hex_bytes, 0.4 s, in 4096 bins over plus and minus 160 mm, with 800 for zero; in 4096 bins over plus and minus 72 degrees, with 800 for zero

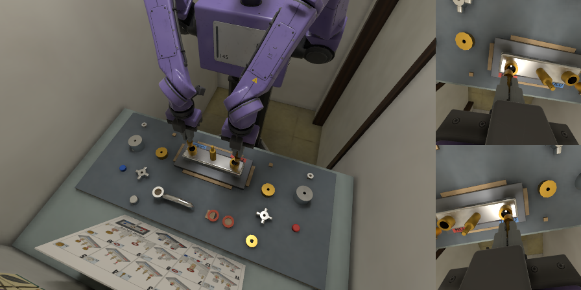R -108 591 428, 0 100 0, -93 0 36, 7. L 53 591 366, 0 100 0, -94 0 35, 7. Base. Camera 744, -1 83 55, 100 2 0

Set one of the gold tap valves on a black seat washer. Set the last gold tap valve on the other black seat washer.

80A7DE7FF800800800FFF80A81C7FC800800800FF8800800800
